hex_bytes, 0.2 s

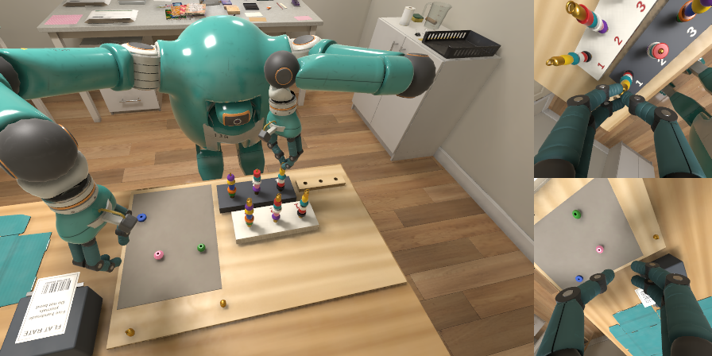R -250 449 227, 0 100 0, -23 0 -97, 22, tips 0 -21 146, 12 19 147, -12 19 147. L 69 477 500, 12 99 -9, -75 15 64, 0, tips 0 5 144, 12 -8 147, -12 -4 146. Base. Camera 622, 4 74 67, 100 -5 0

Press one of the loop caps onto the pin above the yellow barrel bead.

800800800800800800D248008008008008008008008008008007FE7E1800800800FFF800800800800800800800800800800800800
